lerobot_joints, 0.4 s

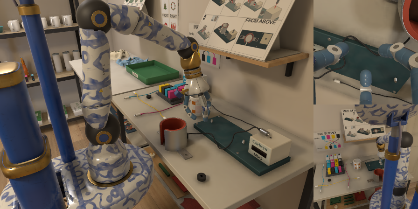R joints 14 -1 15 120 -15 56 -64, 417 -47 140, 10 -22 -97, 30 94 -18, 45, tips 0 -35 147, 25 14 147, -25 14 147. Torso joints 411. Base. Camera -66 -675 561, 39 82 -43, 89 -46 -6
{"j1.pos": 13.6, "j2.pos": -1.0, "j3.pos": 14.9, "j4.pos": 120.0, "j5.pos": -15.1, "j6.pos": 56.1, "j7.pos": -64.2, "grip.pos": 32, "thumb_x.pos": 0.0, "thumb_y.pos": -34.6, "thumb_z.pos": 146.8, "index_x.pos": 24.8, "index_y.pos": 14.2, "index_z.pos": 147.1, "middle_x.pos": -24.6, "middle_y.pos": 14.3, "middle_z.pos": 146.8, "t1.pos": 411.1, "forward.pos": 0.0, "left.pos": 0.0, "turn_left.pos": 0.0}

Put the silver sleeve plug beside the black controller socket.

{"j1.pos": 13.3, "j2.pos": 5.5, "j3.pos": 14.5, "j4.pos": 113.8, "j5.pos": -25.6, "j6.pos": 57.0, "j7.pos": -65.3, "grip.pos": 23, "thumb_x.pos": 0.0, "thumb_y.pos": -24.6, "thumb_z.pos": 145.4, "index_x.pos": 18.0, "index_y.pos": 10.6, "index_z.pos": 144.5, "middle_x.pos": -18.4, "middle_y.pos": 10.7, "middle_z.pos": 145.2, "t1.pos": 411.1, "forward.pos": 0.0, "left.pos": 0.0, "turn_left.pos": 0.0}
